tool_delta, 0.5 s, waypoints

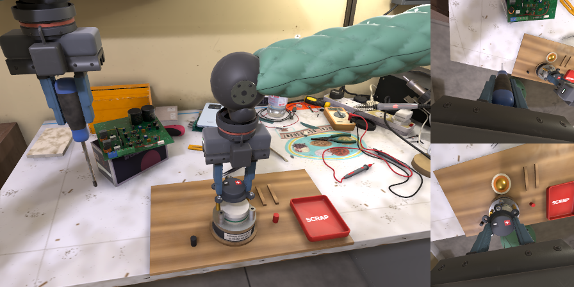R 37 375 415, 0 100 0, 99 0 17, 46. L -212 210 389, -1 100 -1, 98 1 18, 29. Camera 1261, 0 56 83, 100 -1 0

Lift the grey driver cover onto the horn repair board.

R547414513500500500490 L501499500500500500471
